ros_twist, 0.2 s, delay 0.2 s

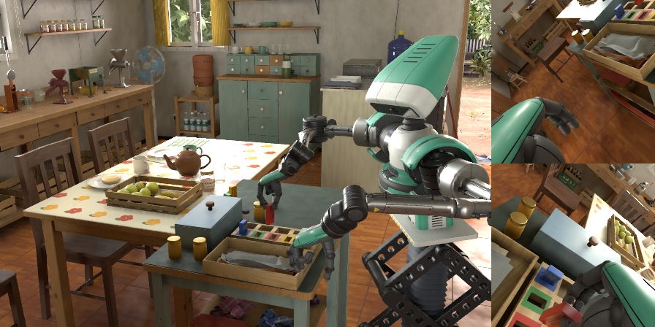R 473 -127 952, 1 -1 -100, 88 -47 1, 11, tips 15 32 124, 24 59 124, 6 58 125, -10 43 56, -22 42 51. L 412 417 1003, 0 -1 -100, -78 63 0, 57, tips 15 -11 124, 24 -83 125, 6 -83 125, -10 -40 66, -22 -39 59. Base. Camera 590 1484 1594, -2 -96 -29, -100 3 -2

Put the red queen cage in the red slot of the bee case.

right_twist: {linear: {x: -0.015, y: 0.050, z: -0.045}, angular: {x: 0.03, y: -0.02, z: 0.08}}
right_gripper: {position: 0.000}
right_thumb: {thumb_x: 0.000, thumb_y: 0.000, thumb_z: 0.000}
right_index: {index_x: 0.000, index_y: 0.000, index_z: 0.000}
right_middle: {middle_x: 0.000, middle_y: 0.000, middle_z: 0.000}
right_ring: {ring_x: 0.000, ring_y: 0.000, ring_z: 0.000}
right_little: {little_x: 0.000, little_y: 0.000, little_z: 0.000}
left_twist: {linear: {x: 0.000, y: 0.000, z: 0.000}, angular: {x: 0.00, y: 0.00, z: 0.00}}
left_gripper: {position: 0.057}
left_thumb: {thumb_x: 0.000, thumb_y: 0.000, thumb_z: 0.000}
left_index: {index_x: 0.000, index_y: 0.000, index_z: 0.000}
left_middle: {middle_x: 0.000, middle_y: 0.000, middle_z: 0.000}
left_ring: {ring_x: 0.000, ring_y: 0.000, ring_z: 0.000}
left_little: {little_x: 0.000, little_y: 0.000, little_z: 0.000}
cmd_vel: {linear: {x: 0.000, y: 0.000}, angular: {z: 0.00}}
